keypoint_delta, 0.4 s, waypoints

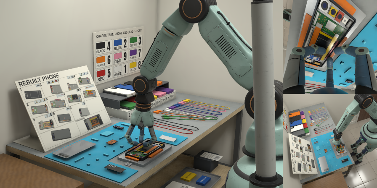R 5 589 1402, -5 100 4, -83 -6 55, 25, tips 0 -20 133, 18 10 132, -18 10 133. Base. Camera 614, 0 26 96, 100 -1 0

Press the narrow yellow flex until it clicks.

R499502500497497503522502486t500508500i493497500m507496500
